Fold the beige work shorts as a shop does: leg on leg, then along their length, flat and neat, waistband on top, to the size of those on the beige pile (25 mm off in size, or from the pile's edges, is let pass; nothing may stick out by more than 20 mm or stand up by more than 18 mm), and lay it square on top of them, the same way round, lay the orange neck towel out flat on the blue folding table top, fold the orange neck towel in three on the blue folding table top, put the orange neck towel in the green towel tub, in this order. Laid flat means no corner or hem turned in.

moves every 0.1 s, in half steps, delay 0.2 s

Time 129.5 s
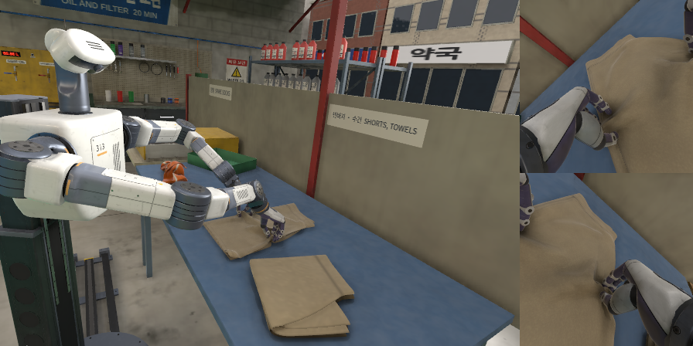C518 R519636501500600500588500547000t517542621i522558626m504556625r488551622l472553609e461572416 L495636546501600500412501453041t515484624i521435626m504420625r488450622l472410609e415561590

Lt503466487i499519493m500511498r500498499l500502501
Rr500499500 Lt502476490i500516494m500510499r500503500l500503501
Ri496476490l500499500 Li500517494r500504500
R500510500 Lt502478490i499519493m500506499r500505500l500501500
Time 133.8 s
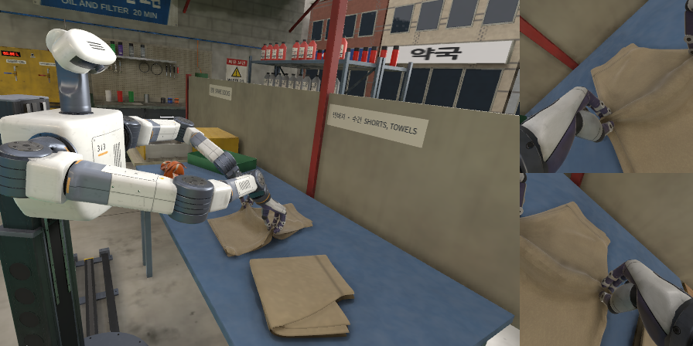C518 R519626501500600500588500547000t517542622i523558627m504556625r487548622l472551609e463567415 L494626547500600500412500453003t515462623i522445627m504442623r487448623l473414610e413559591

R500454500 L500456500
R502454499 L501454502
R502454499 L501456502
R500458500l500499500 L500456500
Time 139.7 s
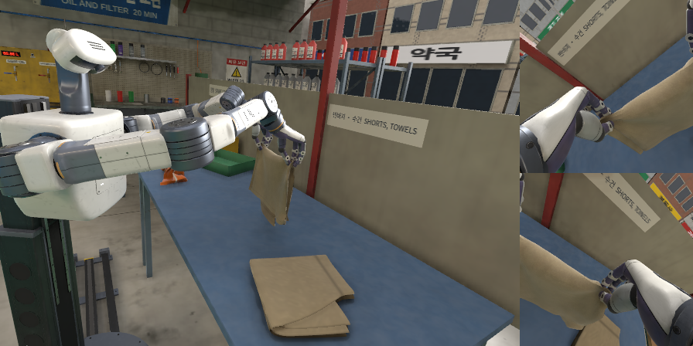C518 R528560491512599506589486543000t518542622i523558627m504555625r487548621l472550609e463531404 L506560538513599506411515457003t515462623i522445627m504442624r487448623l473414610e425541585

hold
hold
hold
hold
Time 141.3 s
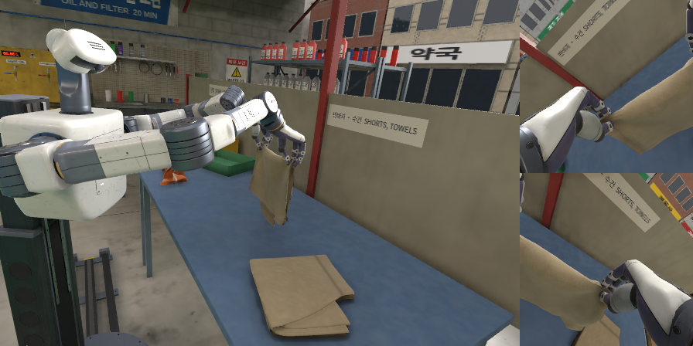C518 R528560491512599506589486543000t518542622i523558627m504555625r487548621l472550609e463531404 L506560538513599506411515457003t515462623i522445627m504442624r487448623l473414610e425541585

hold
R505498491502502499500 L505498491500502500500
R510496481502502496500 L513496481502502499500
R516496472502502496500 L520496474502502496500
R519496469502502496500 L523496471502502496500
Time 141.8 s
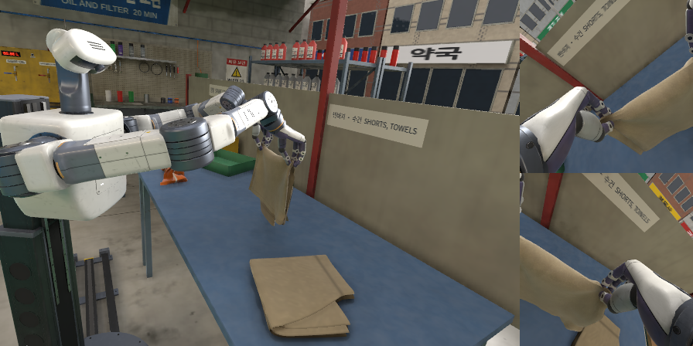C518 R529560490513599506590486542000t518542622i523558627m504555625r487548621l472550609e463531404 L506559537513599506410515458003t515462623i522445627m504442624r487448623l473414610e426541585

R520496468502502496500 L523496468502504496500
R519496466502502496500 L525494467502504496500
R519496464502504496500 L526494466502502493500
R522494461503504495500 L529494463502502493500
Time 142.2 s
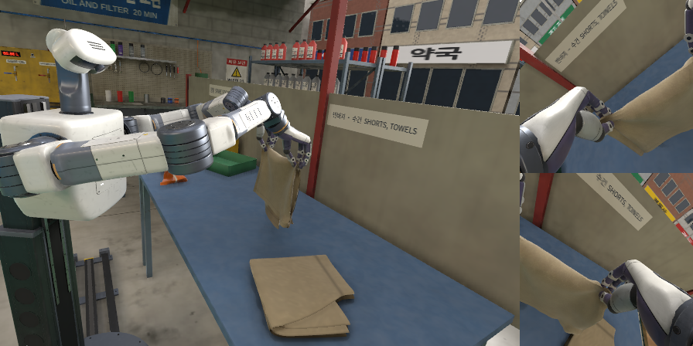C518 R533559484516598507590483541000t518542622i523558627m504555625r487548621l472550609e463531399 L511559531516598507410517460003t515462623i522445627m504442624r487449623l473414610e431541581

R525494458503504495500 L530496460502504493500
R529496456502502493500 L531496459503504495500
R529496453502504493500 L534496456502504493500e531488469
R529496453502504493500 L536496455502504493500
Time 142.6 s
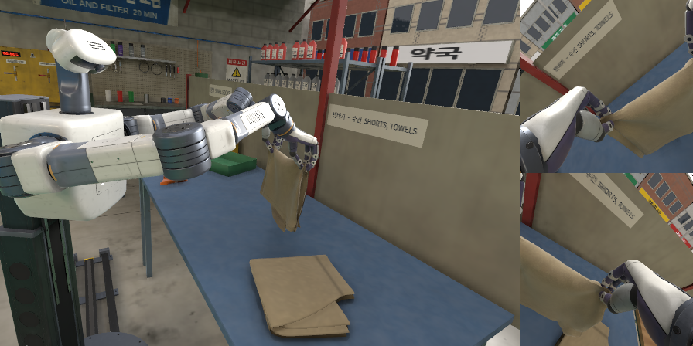C518 R538558476519598509590479538000t518542622i523558627m504555625r487548621l472550609e463532393 L517558524520598508410522462003t515462623i522445627m504442624r487449623l473414610e437540576

R529496450502504493500 L534496454502504493500
R529498450502504493500 L536498452504504492500
R532498451504504492500 L539498453504504492500
R533500449504504492500 L540498451504504492500
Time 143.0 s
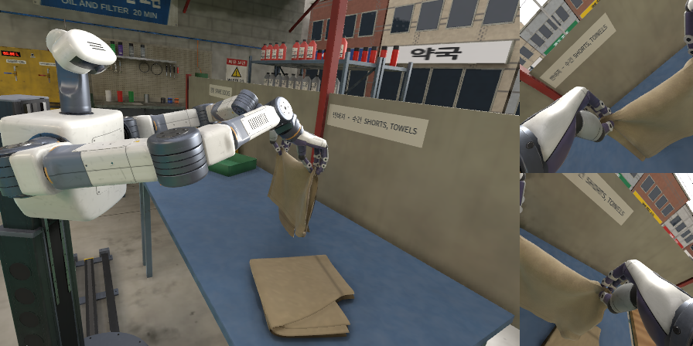C518 R544558466524597509590474536000t517542622i523558627m504555626r487548621l472550609e463533387 L524557515525597509410526465003t515462623i522445627m504442624r487449623l473414610e443538570

R534500446504504492500 L539498450502504493500
R534498446503504495500 L539500450502504493500
R532498448502504493500 L540500451502504493500
R533498449502504493500 L540500451504504492500
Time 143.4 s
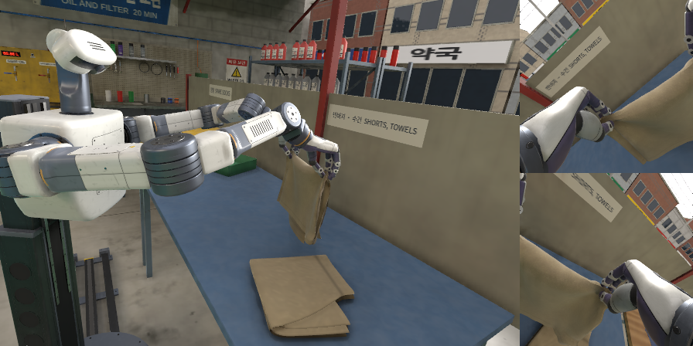C518 R551558456529595511589469533000t517542622i523558627m504555626r487548621l472550609e462535381 L533557505529595510411531468003t515462623i522445627m504442624r487449623l473414610e450537561

R533502449502504493500 L540500451504504492500t504467483
R534502446504504492500 L539500450501504492500
R532504448504504492500 L539502453501504492500
R533504449502506493500 L539504453502504493500
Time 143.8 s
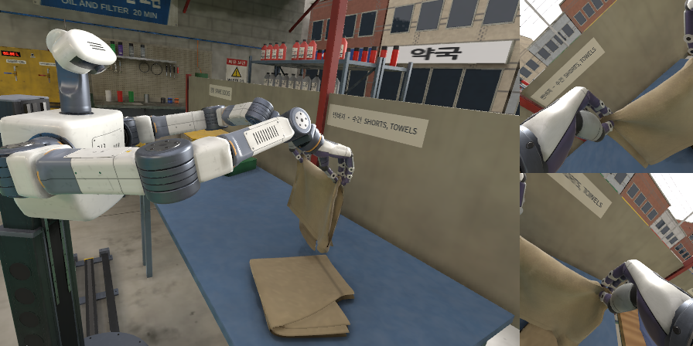C518 R558558446534594511589465530000t517542622i523558627m504555626r487548621l472550609e461537377 L541557495534593511411536471003t515461623i522445627m504442624r487449623l473414610e456537552

R532504453502504493500 L539504455502504493500m500506497
R531504456502504493500 L537504457502504493500
R530506455502504493500 L535506458502504493500
R529504456502504493500 L533506458502504493500
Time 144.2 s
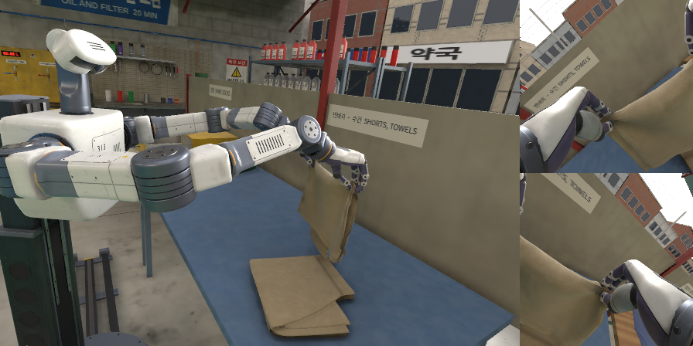C518 R564559436538592512588460526000t517542622i523558627m504555626r487548621l472550609e460539373 L549558486538592511412540474003t515461623i522445627m504442624r487449623l473414610e460537543

R528506459501504494500 L531506462502504493500
R526504463501502494500 L530504465502504493500
R525506467501502494500 L529504466501502494500
R522506467501504494500 L527504467501502494500
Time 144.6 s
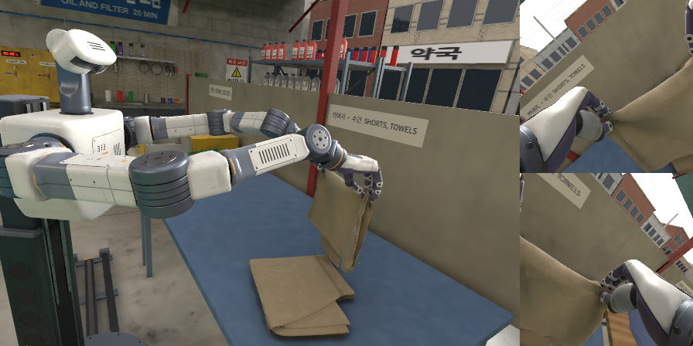C518 R570560427542590512587456524000t517542622i523558627m504555626r487548621l472550609e460542372 L556559478542590512413544477003t516461623i522444627m504442624r487449623l473414610e464538534

R520506468502504496500 L524504470501502494500
R520504471502502496500 L522504474501502494500
R518504475502502496500 L519504476502502496500
R515504477 L516504479502502496500
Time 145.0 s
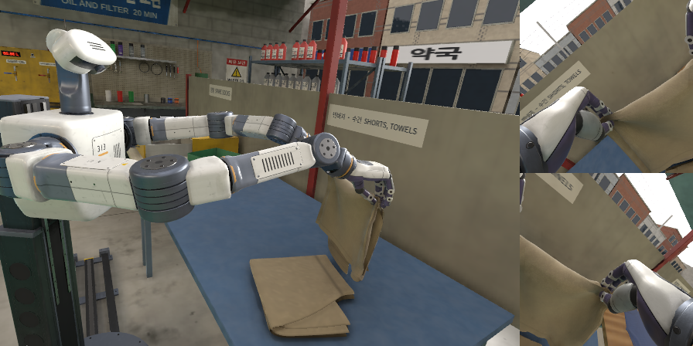C518 R575561422545589512586454522000t517542622i523558627m504555626r487548621l472550609e460543372 L561560472545589512414546478003t516461623i522444627m504442624r487449622l473414610e465539526

R510502487500502497500 L510502487
hold
hold
hold
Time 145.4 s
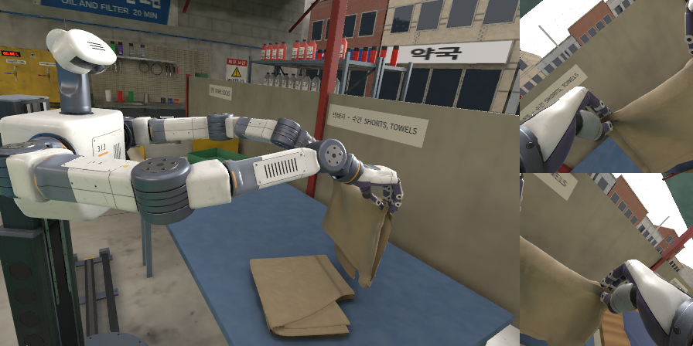C518 R578562417547588512585452521000t517542622i523558627m504555626r487548621l472550609e461544372 L565561468547587512415549479003t516461623i522444627m504442624r487449622l473414610e466540521

R497498500
hold
hold
hold
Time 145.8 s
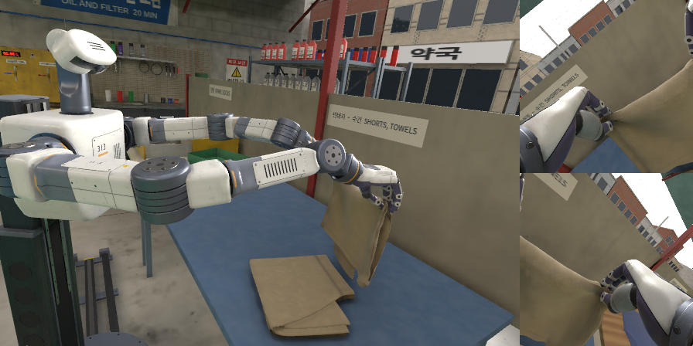C518 R578562417547587512585452521000t517542622i523558627m504555626r487548621l472550609e461544372 L565561468547587512415549479003t516461623i522444627m504442624r487449622l473414610e466540520

hold
hold
hold
hold
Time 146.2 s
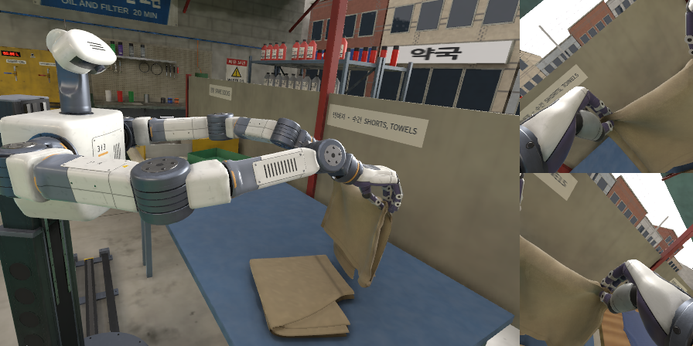C518 R578562417547587512585452521000t517542622i523558627m504555626r487548621l472550609e460544372 L565561468547587512415549479003t516461623i522444627m504442624r487449622l473414610e466540520

hold
hold
hold
hold
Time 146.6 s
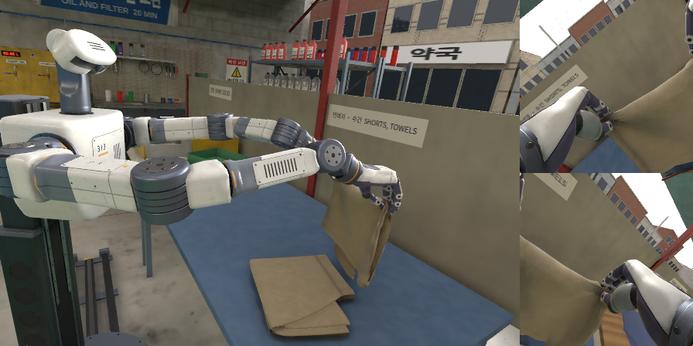C518 R578562417547587512585452521000t517542622i523558627m504555626r487548621l472550609e460544372 L565561468547587512415549479003t516461623i522444627m504442624r487449622l473414610e466540521

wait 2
R500506500 L500508500
R500516500 L500516500
R500524500 L500524500
R499526498 L500524500
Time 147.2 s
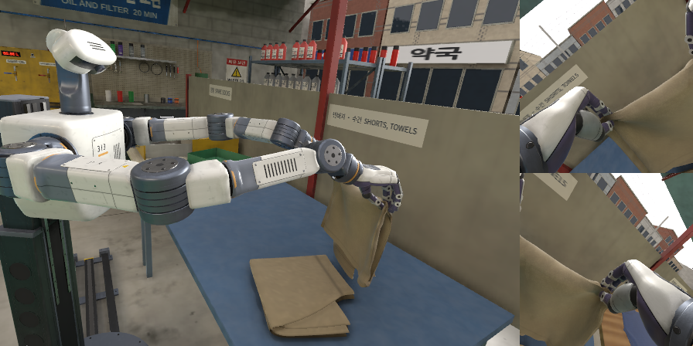C518 R578562417547587512585452521000t517542622i523558627m504555626r487548621l472550609e461545372 L565562468547587512415549479003t516461623i522444627m504442624r487449622l473414610e466540521

R497528500 L497528500e498500507
R496530498 L496530498e500498503
R496534498 L494532499
R496536498 L494536499
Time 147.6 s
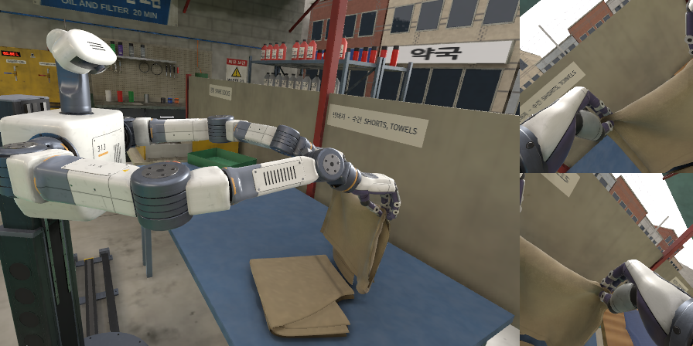C518 R578568417547587512585452521000t517542622i523558627m504555626r487548621l472550609e460547371 L565567468547587512415549479003t516461623i522444627m504442624r487449622l473414610e466542521

R493536498 L493538498
R487538497 L490538498
R483538496 L485538497
R481538495 L481538495
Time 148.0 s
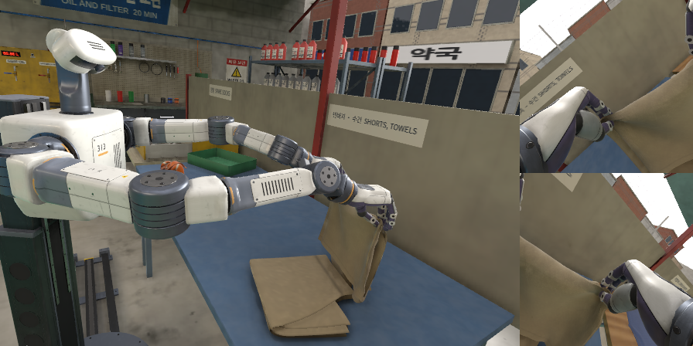C518 R577575417547587511585452521000t517542622i523558627m504555626r487548621l472550609e460550369 L564574468547587512415549479003t516461623i522444627m504442624r487449622l473414610e467544522

R481536495 L478536495
R479534497 L478534495
R476530493 L478532495e498504510
R475528495502498499500 L476530493e500492503
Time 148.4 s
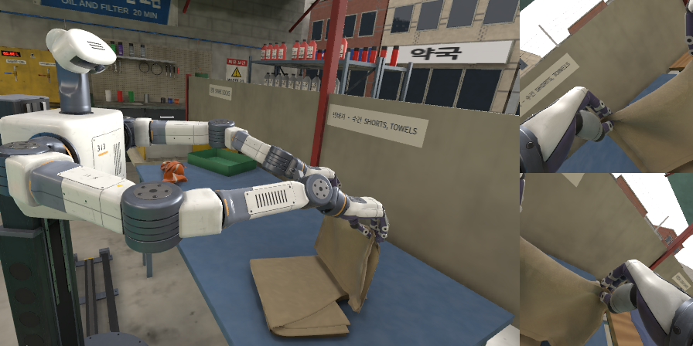C518 R574582416547587512585451521000t517542622i523558627m504555626r487548621l472550609e458554365 L561581467547587512415549479003t516461623i522444627m504442624r487449622l473414610e467547523

R474524493 L475524495502500499500e498492507
R472524494 L474520493e498488504
R474518493i496475489 L474518493e498488504
R476516493 L476514493499500498500e498488504
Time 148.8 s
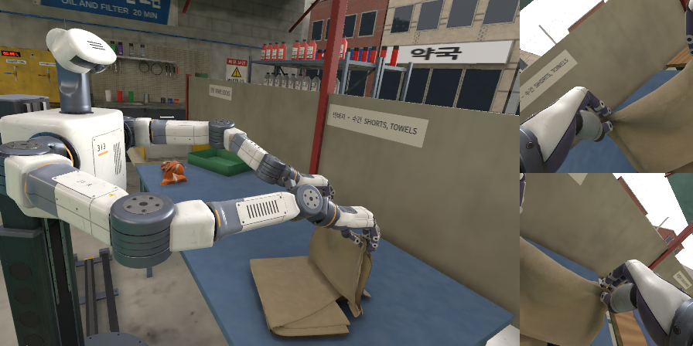C518 R569588415548587512585451521000t517542622i523558627m504555625r487548621l472550609e455558360 L556587466548587512415549479003t516461623i522444627m504442624r487449622l473414610e466547525

R479512494 L478514495e500496503
R482510497500500497500t504531483 L482510497e500498503
R487506497i498474488 L489508499
R494504499500500500500m500489495
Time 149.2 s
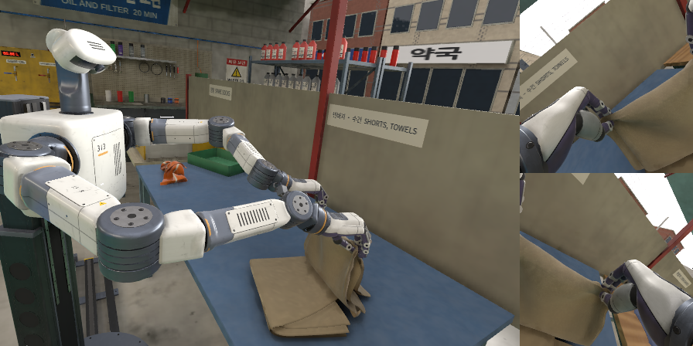C518 R564592414548587512584451521000t516542622i521558627m504555625r487548621l472550609e452561355 L551591464549586512416550479003t516461623i522444627m504442624r487449622l473414610e466545525

Rr500499500 L500500500
hold
hold
hold
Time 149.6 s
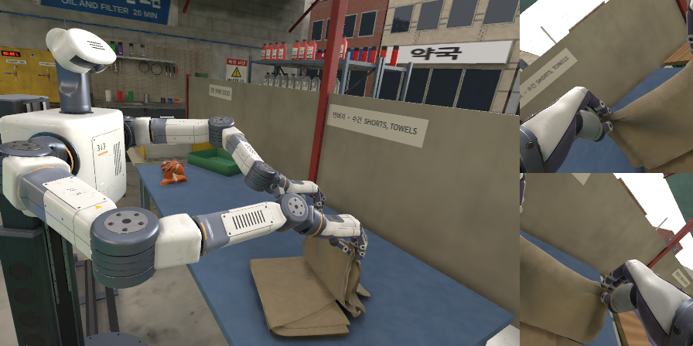C518 R562593413548587512584450521000t516542622i522558627m504555626r487548621l472550609e451562354 L550592464549587512416550479003t516461623i522444627m504442624r487449622l473414610e466545526

hold
R493504498 L492504496502500499500
R485510494 L485510494
R478514489500500497500 L478514492500500497500
R476516489l501499500 L477514491e501492494
R474518490 L473518489500500497500e499482493
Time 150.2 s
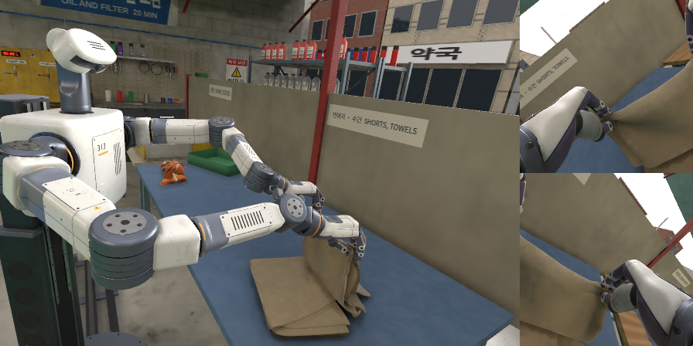C518 R561593413548587512584450521000t516542622i522558627m503555626r487547622l472550609e450562353 L548593464549586512416550479003t516461623i522444627m504442624r487449622l473414610e466546525

R473518489502500499500 L473518489
R470522488502500496500 L469522487502500499500
R467522488 L467524488503500497500
R464524488500500497500 L464524488
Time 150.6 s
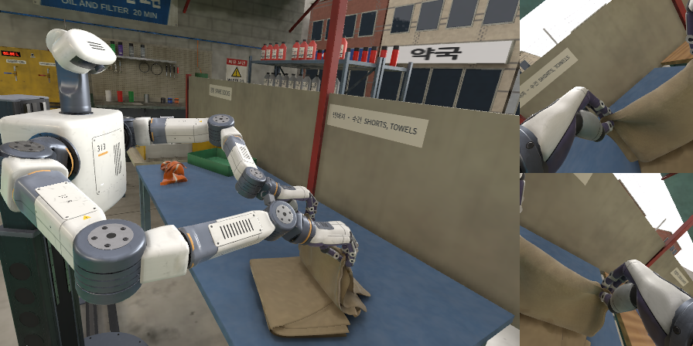C518 R556597411550586513583449521000t516542622i522558627m503555626r487547622l473549609e447566348 L543596462551585512417552479003t516461623i522444627m504442624r487449622l473414610e466544524

R466526487500500497500 L466524489500500497500
R463528486502500496500 L463528486500500497500
R461528488502500496500e464538478 L461530488502500496500
R461530490502500496500e457564486 L461530488502500496500
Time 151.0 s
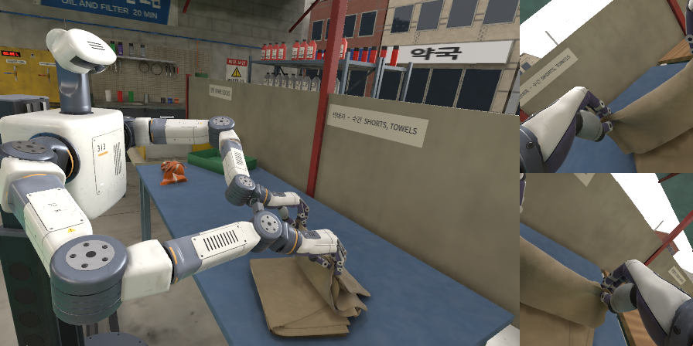C518 R549602409552585513582447520000t516542622i522558627m503555626r487547622l473549609e441571343 L536601459552584513418554480003t516461623i522444627m504442624r487449622l473414610e467546523

R461530493501500494500e449600503 L461530488501500494500
R460532492501500494500e437626521 L460532489501500494500
R460532489502500493500e430630534 L458532490502500493500
R460532486502500493500e431616541 L460530492502500493500
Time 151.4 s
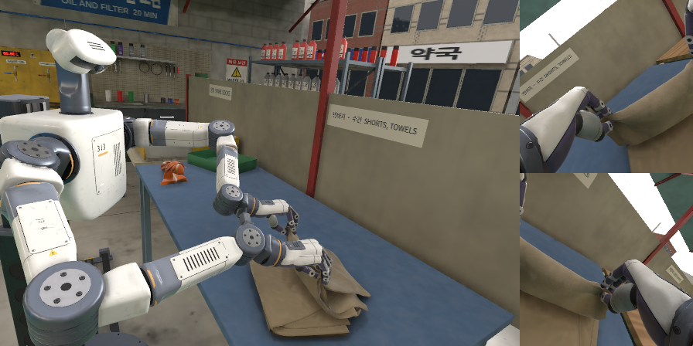C518 R542607407554583514580444520000t516542622i522558627m503555626r487547622l473549609e433583341 L529607457555583513420556480003t515461623i522444627m504442624r487449622l473414610e467550521

R461530488m502488494e432598543 L461532490
R463530489501500494500e436580542 L462532492502500496500e501514479
R464530491502502493500e440566537 L464528491502500493500e501506473
R466528489502502493500e443554531 L465528492502500493500e502504470
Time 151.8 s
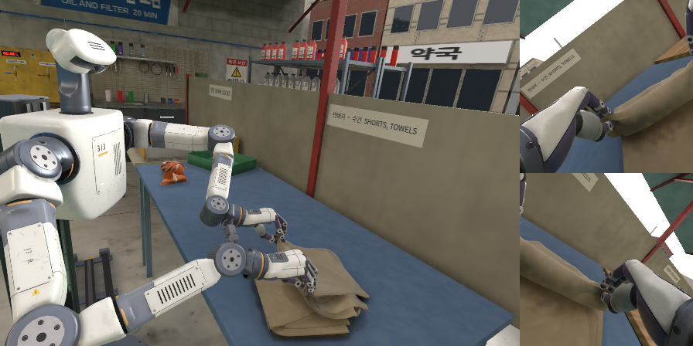C518 R534614405557581515578441520000t516542622i522558627m503555626r487547622l473549609e419606348 L521613455558580514422560481002t515461623i522444627m504442624r487449622l473414610e467554519

R466526489502500493500e448544527 L464526491502500496500e502504470
R468524493501500494500e451534522 L468524493502500496500e500506472
R469524494501500494500e456528518 L471524493501500494500e500508472
R472522494501500494500e459522516 L474522493501500494500e498510473
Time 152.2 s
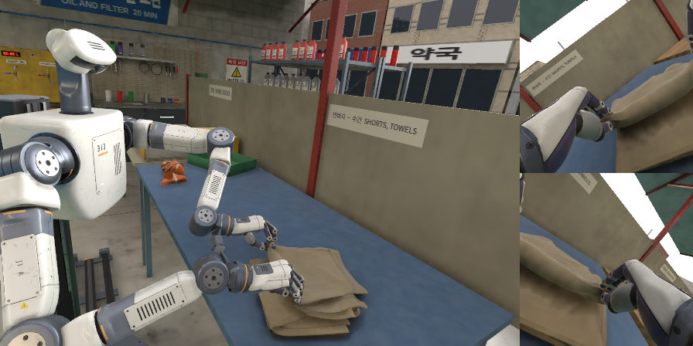C518 R527619403561578516575437519000t516542622i522558627m505554626r487547622l473549609e408617355 L514619453561578515425563482002t515461623i522444627m504442624r487449622l473414610e467555513

R475520495502500496500e463518512 L474520493502500496500e498510476
R478516495502500496500e469514510 L476516493502500496500e498508478
R482514494e472512507 L481514495e498508481
R487510497e483506504 L487508497502500499500
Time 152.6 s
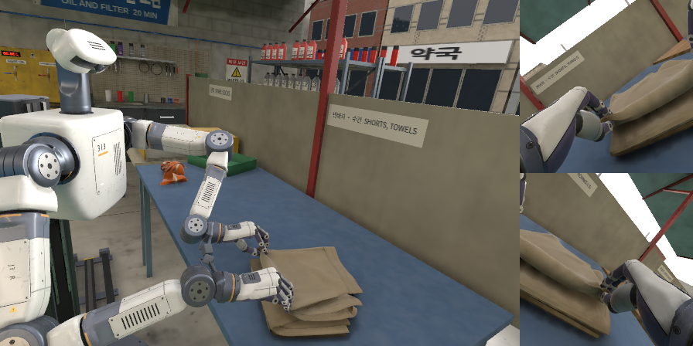C518 R522624401564575516573434518000t516542622i522558627m505554626r487547622l473549609e399622358 L509623452564575515427566482002t515461623i522444627m504442624r487449622l473414610e467557508

Re493502501
hold
hold
L500500500
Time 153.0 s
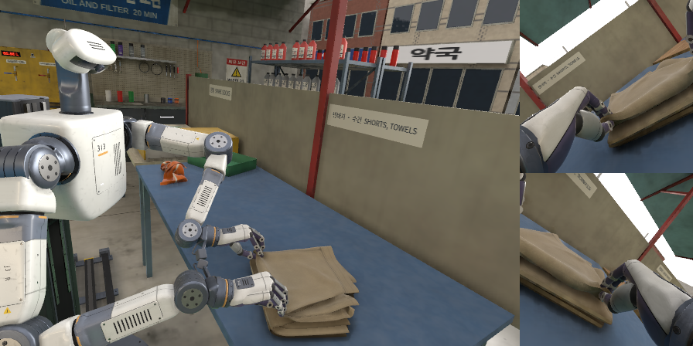C518 R519626401565575517572433518000t516542622i522558627m505554626r487547622l473549609e396624359 L506625451565574516428567483002t515461623i522444627m504442624r487449622l473414610e467558506

R499500498
R496500498 L497500500
R494500499 L493502498
R493500498 L490502498498500501500
R493502498500500503500 L492502499
R493502498 L493500498
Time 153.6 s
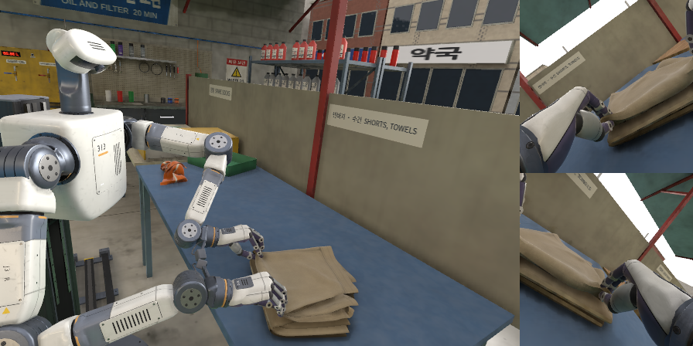C518 R518626401565575517572433518000t516542622i522558627m505554626r487547622l473549609e395624359 L506625451565574516428567483002t515461623i522444627m504442624r487449622l473414610e467558505

R494502499 L496500498501500502500
L496500498
R499500498
hold
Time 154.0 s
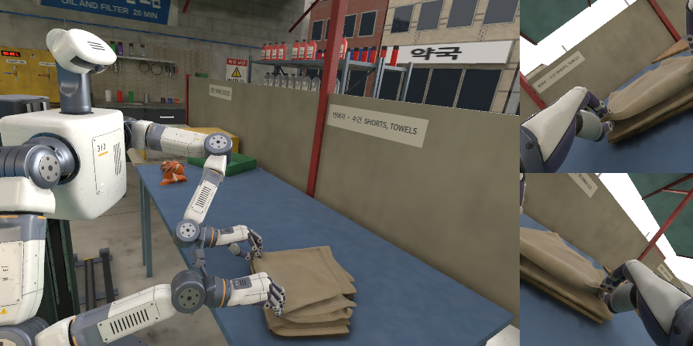C518 R517626401564575517573434518000t516542622i522558627m505554626r487547622l473549609e394623358 L505626451564575516427566482002t515461623i522444627m504442624r487449622l473414610e467558505

hold
R500498500500500503500t503527486i497478490m500491495r500502501l499503500 L500498500498500501500t504472486i497525489m500504498r500499500l500501500
R500498500498500504500t500507496i498494496m499504498r500508501l497511502 L500498500498500504500t501490495i499508496m500495500r499490500l500503500
R500496500497500505500t499484502i498512499m499515500r499527502l498522501 L500496500498500507500t500513501i499487499m500485501r499482501l500504500
R498496501498500504500t498475502i499514499m500519500r499529501l500523500 L500496500t500522501i499480498m500485501r499479499l500505499
